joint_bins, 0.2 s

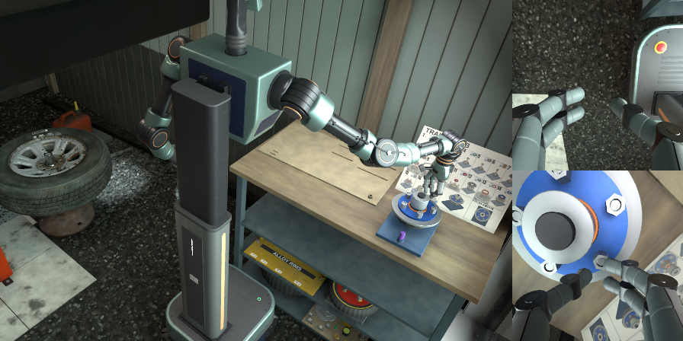R joints 35 43 47 34 -91 -69, 504 -616 1003, 0 0 -100, 75 66 0, 12, tips 0 -15 145, 12 15 147, -12 13 146. L joints -32 8 73 0 -41 90, 104 329 660, -2 12 -99, -8 -99 -12, 30, tips 0 24 145, 12 -23 147, -12 -23 147. Torso joints 886. Base. Camera -906 -781 2028, 64 45 -62, 61 -79 6

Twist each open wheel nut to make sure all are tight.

129 130 125 129 129 146 50 128 123 128 128 133 128 128 133 128 128 128 128 128 128 128 60 128 128 128 128 128 128 128 128 128 128 128 128 128
